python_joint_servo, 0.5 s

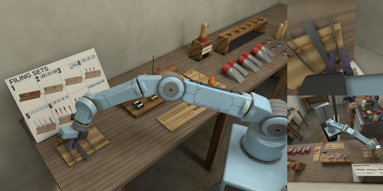R joints -10 71 25 43 -14 53 -154, 776 313 46, 23 48 -85, 37 76 53, 13. Torso joints 479. Camera 260 765 819, 31 -71 -63, -92 -39 -1
arm.servo_j([-0.179, 1.239, 0.436, 0.754, -0.238, 0.931, -2.688])
arm.gripper.move(0.013)
torso.move(0.479)

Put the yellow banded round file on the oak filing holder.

arm.servo_j([-0.191, 1.265, 0.433, 0.716, -0.243, 0.939, -2.690])
